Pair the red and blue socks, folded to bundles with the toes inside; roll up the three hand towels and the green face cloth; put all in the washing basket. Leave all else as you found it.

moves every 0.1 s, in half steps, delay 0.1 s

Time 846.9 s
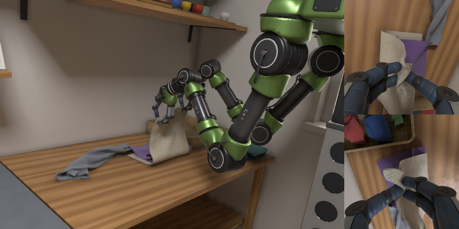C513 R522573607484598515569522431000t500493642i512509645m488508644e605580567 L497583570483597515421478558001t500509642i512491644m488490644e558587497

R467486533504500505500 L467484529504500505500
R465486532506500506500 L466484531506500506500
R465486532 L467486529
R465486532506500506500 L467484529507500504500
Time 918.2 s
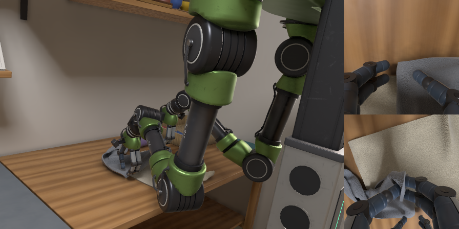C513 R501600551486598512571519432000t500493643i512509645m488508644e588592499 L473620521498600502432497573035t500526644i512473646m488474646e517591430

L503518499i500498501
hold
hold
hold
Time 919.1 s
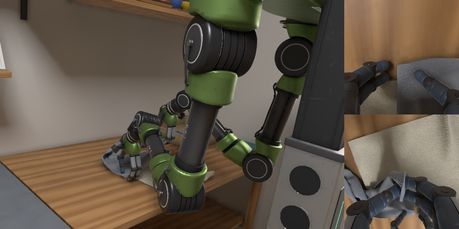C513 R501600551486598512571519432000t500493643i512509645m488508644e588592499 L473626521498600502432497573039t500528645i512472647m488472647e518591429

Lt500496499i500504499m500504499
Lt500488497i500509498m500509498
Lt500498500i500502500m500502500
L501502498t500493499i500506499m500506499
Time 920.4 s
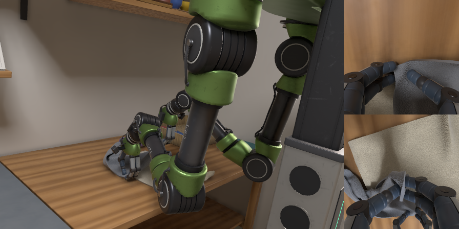C513 R501600551486598512571519432000t500493643i512509645m488508644e588592499 L473627521497600503432496573014t500516643i512485645m488484645e518591429

Lt500485494i500512496m500512496
Lt500488495i500510497m500511497
Lt500491496i500507498m500509497
Lt500492497i500505499m500507498
L501504498t500494498i500504499m500506498
Lt500496499i500502499m500504499
Lt500497500i500501500m500503500
Lt500498500
Lt500496499i500502500m500504499
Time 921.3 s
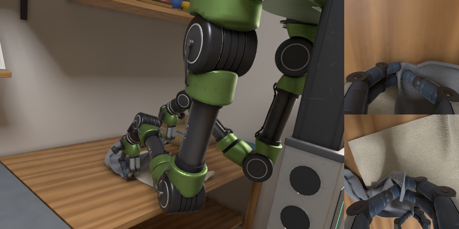C513 R501600551486598512571519432000t500493643i512509645m488508644e588592499 L473627521497600503432496573003t500509643i512490645m488488645e518591429

Lt500492497i500507498m500509497
Lt500489495i500509497m500511496
Lt500483491i500514494m500516493
Lt500482491m500516493
Lt500481490i500514493m500516493
hold
hold
L502502497
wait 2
R506490509501504503500 L500476500502500501500
R511482516501506503500 L501450503502498504500
R514474523501508506500 L501428506506496506500m500516493
R514472526502508504500 L501422506506496506500
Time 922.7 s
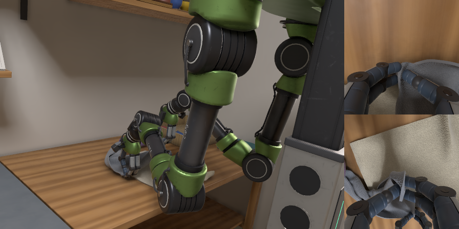C513 R502599552485598513569519430000t500493643i512509645m488508644e588592500 L473624522497600503432495573002t500509642i512491644m488489645e518591429

R513470525504506505500 L500424507509496508500
R508468524506506506500 L498428511510498511500m500516493
R507466523506504509500 L497432512511496512500
R504466524508504510500 L497434515511496512500
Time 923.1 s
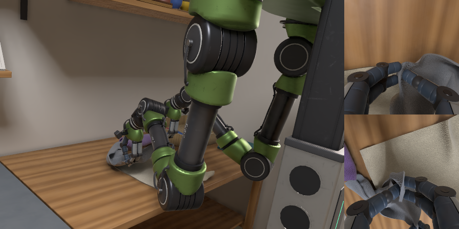C513 R504594557483598515566522428000t500493643i512509645m488508644e587592501 L473612523493599507431490571002t500509642i512491644m488489645e517590431

R502466523508504510500 L497436515511496512500
R502464523508504510500 L496438514511498512500
R501464524508504510500 L496436514513498513500
R501464524508504510500 L496436514513496513500
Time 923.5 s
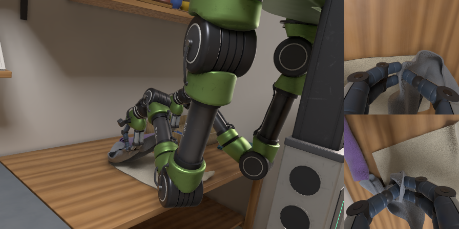C513 R504588562478595520563529428000t500493643i512509645m488508644e586592502 L472599526484598514430479569002t500509643i512492644m488490645e517590434

R501464524506504509500 L496436517513496513500
R501462524506504509500 L495438516511496512500i500514494
R498458525508502510500 L493436519511498512500
R493454526510502511500 L489436521513498513500
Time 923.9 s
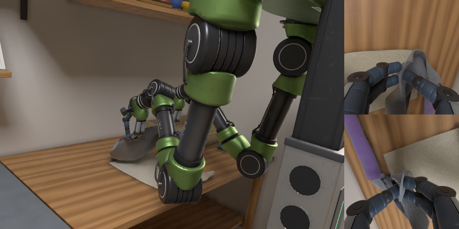C513 R504582566473593524559536428000t500493643i512509645m488508644e585591503 L471589529477595521431469565002t500509643i512492644m488490645e517589437

R490450527511502512500 L488436523513498513500
R489448528511502512500 L487436525513498513500
R489448528510502511500 L487436525513498513500
R489448528509502513500 L486436526513498513500
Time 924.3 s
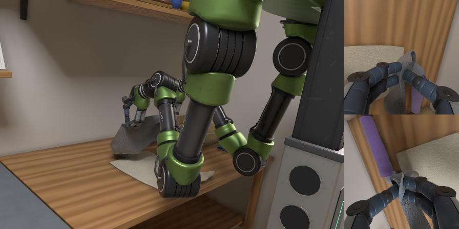C513 R502574571467590530556544429000t500493643i512509645m488508644e582590506 L469577534470591528433459562001t500510643i512492644m488490645e516587442

R489448528509502513500 L484436525513498513500
R489448528510502514500 L484436525514498511500
R487448527511502512500 L485436524514496511500
R488450526510502511500 L488440523512498510500
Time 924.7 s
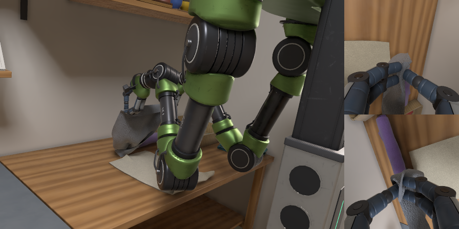C513 R500565577461585534552551431000t500493643i512509645m488507644e578589510 L466567539463586534436449558001t500510643i512492644m488490645e515585448

R491464518507502507500 L492458516508498510500
L496478507
hold
hold
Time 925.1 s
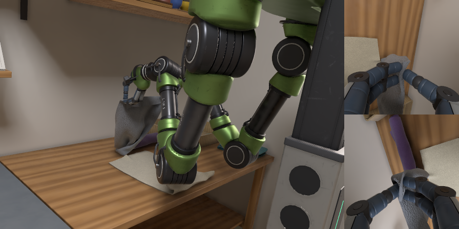C513 R498558581457582538548557433000t500493643i512509645m488507644e575588513 L464559543458582538438443554001t500510643i512492644m488490645e514583452

hold
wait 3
R500498496 L499498494m500516493 B500499500
R498498492 L495498492 B500497500
R495498490 L493498488 B500495500
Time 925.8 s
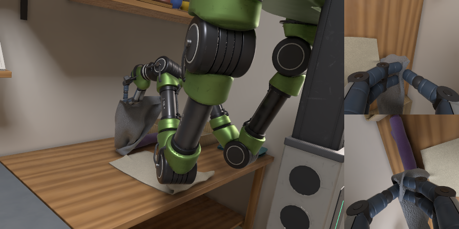C513 R498558581457582539548557433000t500493643i512509645m488507644e575588513 L464559543457582538438443554001t500510643i512492644m488490645e514583452

R491498487 L491498485 B500493500
R489498484 L487498482 B500491500
R486498481 L484498480 B500489500
R485498479 L484498478 B501488500
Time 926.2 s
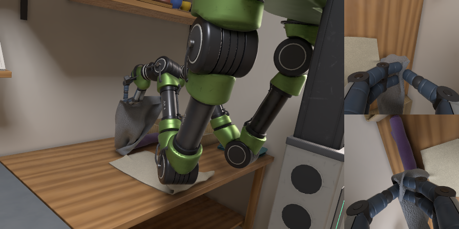C513 R498558581457582539548557433000t500493643i512509645m488507644e576588514 L464559543457582538438443554001t500510643i512492644m488490645e515584453

R482498476 L483498475 B501487500
R480500473 L480500473 B500486501
R478500472 L476500470 B500486501
R477498469 L477498469 B500485500
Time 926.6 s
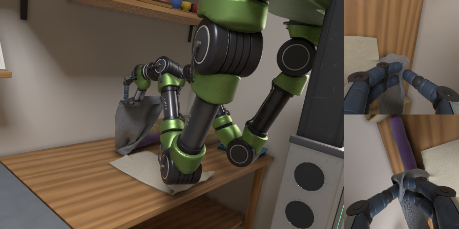C513 R498558581457582539548557433000t500493643i512509645m488507644e578588517 L464559543457582538438443554001t500510643i512492644m488490645e518585455

R476498468 L476496468 B500484500
R477498469 L476498468 B500484500
R477498469 L476498468 B501484500
R477498469 L476500468 B501484500
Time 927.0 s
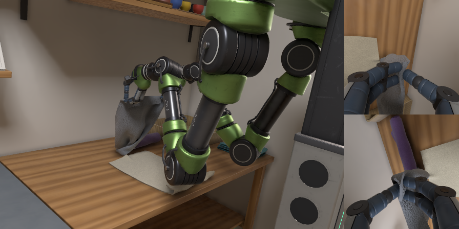C513 R498558581457582539548557434000t500493643i512509645m488507644e581587521 L464559543457582538438443554001t500510643i512492644m488490645e521585457

R475498469 L476500468 B500485501
R476498470 L477498469 B500486500
R481498471 L477496469 B500486500
R481498474 L480498473 B500487500
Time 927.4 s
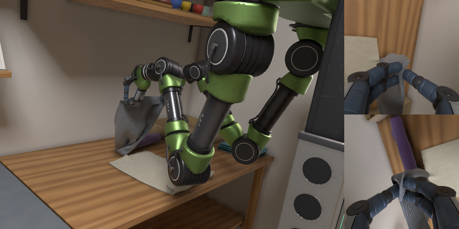C513 R498558581457582539548557433000t500493643i512509645m488507644e583587525 L464559543457582538438443554001t500510643i512492644m488490645e524586460

R484500478 L482498476 B500489500
R485500479 L485498479 B501491500
R488498482500502500500 L486498481 B500492501
R489498484 L489500484 B500493501
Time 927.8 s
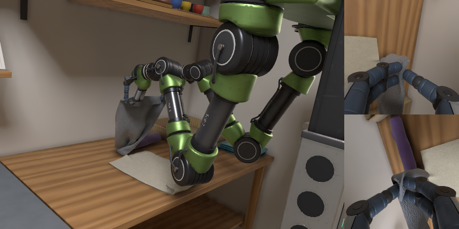C513 R498558581457582538548557433000t500493643i512509645m488507644e585587527 L464558543457582538438443554001t500510643i512492644m488490645e526587461

R493498488 L493498488 B500495500
R497498493 L497498491
R498498496 B500499500
hold
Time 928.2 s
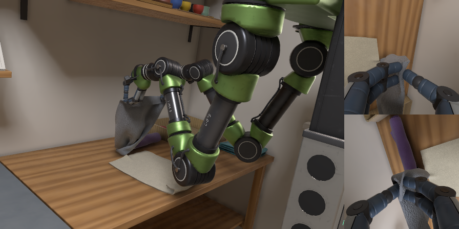C513 R498558581457582539548557433000t500493643i512509645m488507644e585586528 L464559543457582538438443554001t500510643i512492644m488490645e528587462

hold
hold
hold
R498486503503498502500 L498486506503500502500
R493474510505498503500 L495474511505498503500
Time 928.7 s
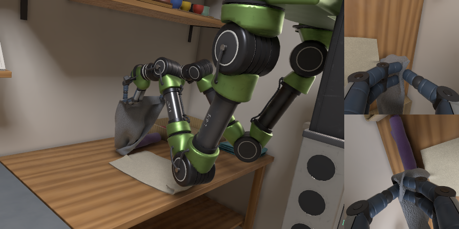C513 R498558580457582539548557433000t500493643i512509645m488507644e585586528 L463559542457582538438443554001t500510643i512492644m488490645e528587462

R491466513508496503500 L490464515507498504500
R490464515509496504500 L489462517507498504500
R489464514509496504500 L491460518508498505500
R489462514508496505500 L492460516508498505500
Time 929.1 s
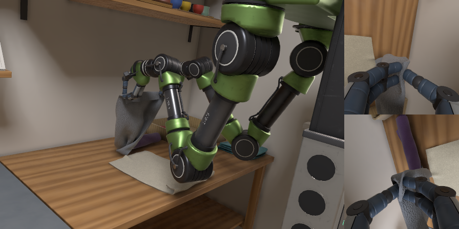C513 R496554582456580540548559436000t500493643i512509645m488507644e582585530 L462555544456580540439440552001t500510643i512492644m488490645e526586465

R489462514508496505500 L492460516508498505500
R490462515508496505500 L489460517507498507500
R489460517508496505500 L491460518507498507500
R491460518508498505500 L490458520507500507500
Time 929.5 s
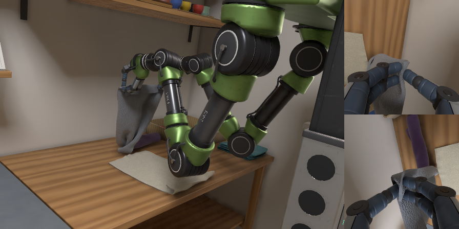C513 R493547585452576544548564441000t500493643i512509645m488507644e579583531 L460547548452577543440436548001t500510643i512492644m488490645e524584470

R490456520507500507500 L490456520507500507500
R490456520507500507500 L490454520507500507500
R490456520507500507500 L491456518507500507500
R491458518507500507500 L491458518507500507500
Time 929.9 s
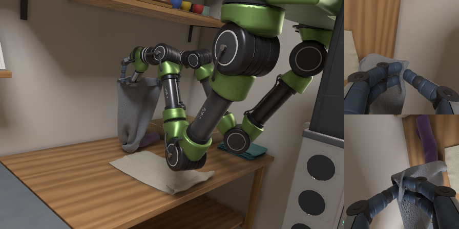C513 R491540589449572546546569444000t500493643i512509645m488507644e575581534 L458540552449573546443432545001t500510643i512492644m488490645e521581474

R495470511 L495470511
R498484506502500504500
hold
R501498498 L501498498
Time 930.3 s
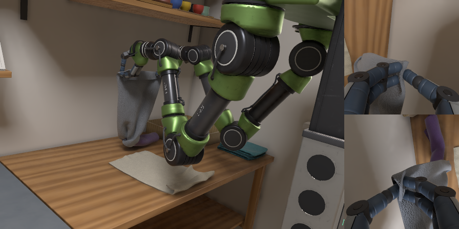C513 R490534592447569549544572446000t500493643i512509645m488507644e572579536 L456534555447570548445429543001t500510643i512492644m488490644e520579478

hold
hold
hold
hold
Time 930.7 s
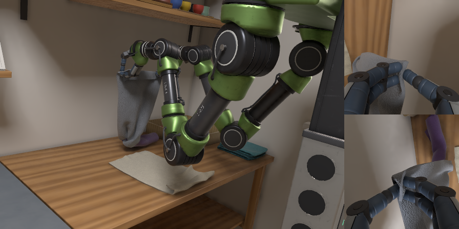C513 R490534592447569549544572446000t500493643i512509645m488507644e572579536 L456534555447570548445429543001t500510643i512492644m488490644e520579478

hold
hold
hold
hold
